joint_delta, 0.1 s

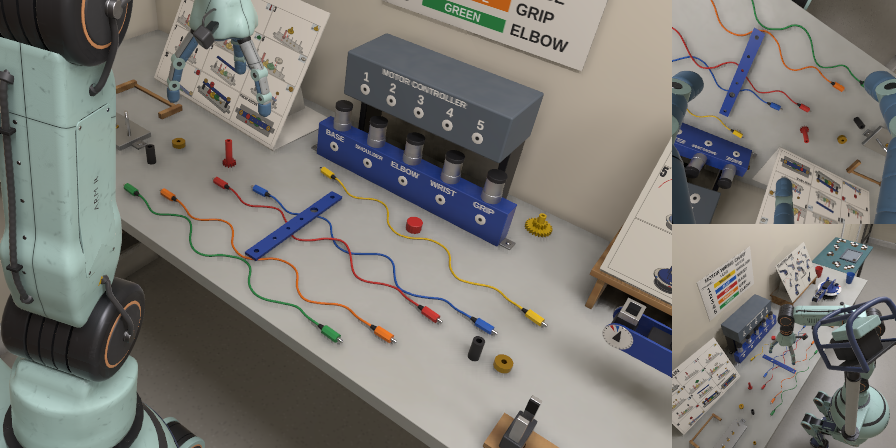R joints -24 -12 98 -5 84 -66, 325 124 283, 0 0 -100, 0 100 0, 138, tips 0 -77 147, 67 39 147, -67 39 147. Torso joints 118. Base. Camera -253 -500 729, 63 44 -64, 62 -78 8

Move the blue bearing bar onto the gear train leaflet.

R528514545502439475481t500510499i490494499m510494499 B500500500
